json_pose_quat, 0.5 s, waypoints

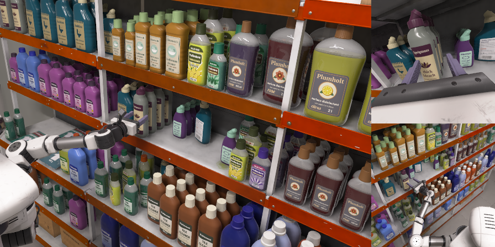R 842 42 1191, 98 18 6, 18 -98 -1, 65. Base. Camera -140 -950 1829, 72 54 -43, 62 -79 4
{"arm": {"position": [0.842, 0.042, 1.191], "rotation": [0.071, -0.683, -0.059, -0.725], "gripper": 0.065}, "base": [0.000, 0.000, 0.000]}

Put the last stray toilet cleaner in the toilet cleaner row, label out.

{"arm": {"position": [0.929, -0.126, 1.237], "rotation": [0.167, -0.621, -0.128, -0.755]}}
